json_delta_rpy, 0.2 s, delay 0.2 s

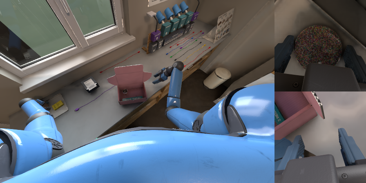R 545 -241 146, 21 54 -81, 92 -39 -2, 65. L 491 775 25, 24 42 -87, 86 -51 0, 94. Base. Camera 95 -10 800, 47 -8 -88, -16 -99 0

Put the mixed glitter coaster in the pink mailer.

{"left": {"position": {"x": 1.0, "y": 0.7, "z": -0.1}, "rotation": {"roll": -0.1, "pitch": -0.5, "yaw": 0.0}, "grip": 0.57}}
